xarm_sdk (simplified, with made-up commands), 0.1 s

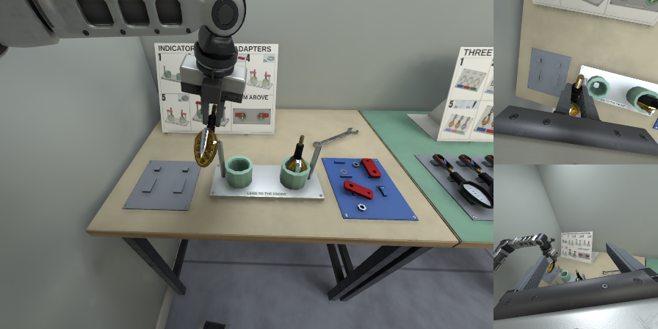R 347 -313 453, 73 68 -7, 68 -73 -5, 110. L 484 143 197, 16 22 -96, 13 -97 -20, 17. Base. Head 8 44. Camera 121 12 422, 71 10 -70, 14 -99 0
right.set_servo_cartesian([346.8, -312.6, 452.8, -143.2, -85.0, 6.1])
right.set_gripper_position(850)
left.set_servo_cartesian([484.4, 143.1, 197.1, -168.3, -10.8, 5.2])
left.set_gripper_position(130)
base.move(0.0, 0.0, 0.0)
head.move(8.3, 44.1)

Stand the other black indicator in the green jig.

right.set_servo_cartesian([346.7, -312.7, 452.9, -143.2, -85.0, 6.1])
left.set_servo_cartesian([481.4, 109.9, 225.3, -170.0, -24.9, 4.7])
left.set_gripper_position(0)
base.move(-0.1, 0.0, 0.0)
head.move(8.1, 44.0)
